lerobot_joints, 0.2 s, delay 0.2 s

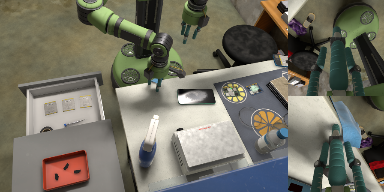R joints 92 34 -97 89 -89 83 -36, 524 -151 273, 2 1 -100, -100 0 -2, 40. L joints 102 19 -85 105 103 -96 77, 399 10 394, 1 0 -100, -18 -98 0, 46. Torso joints 560. Camera 1010 -369 1051, -48 17 -86, 25 97 5
{"right_j1.pos": 91.5, "right_j2.pos": 34.3, "right_j3.pos": -97.0, "right_j4.pos": 88.5, "right_j5.pos": -89.0, "right_j6.pos": 83.0, "right_j7.pos": -35.8, "right_grip.pos": 39, "left_j1.pos": 101.7, "left_j2.pos": 19.0, "left_j3.pos": -84.9, "left_j4.pos": 105.3, "left_j5.pos": 102.6, "left_j6.pos": -95.6, "left_j7.pos": 77.3, "left_grip.pos": 45, "t1.pos": 560.1}

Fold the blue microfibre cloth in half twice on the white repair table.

{"right_j1.pos": 91.5, "right_j2.pos": 34.3, "right_j3.pos": -97.1, "right_j4.pos": 88.5, "right_j5.pos": -89.1, "right_j6.pos": 83.0, "right_j7.pos": -35.8, "right_grip.pos": 39, "left_j1.pos": 101.6, "left_j2.pos": 18.9, "left_j3.pos": -84.9, "left_j4.pos": 105.3, "left_j5.pos": 102.6, "left_j6.pos": -95.6, "left_j7.pos": 77.3, "left_grip.pos": 45, "t1.pos": 560.0}
